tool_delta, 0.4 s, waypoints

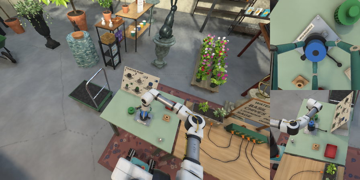R 92 1013 450, 0 100 0, 21 0 98, 66, tips 0 -39 199, 34 20 199, -34 20 199. Base. Camera 1105, 0 81 59, 100 0 0

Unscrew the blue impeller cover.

R502501500500500603501t500500500i500500500m500500500 B500500500
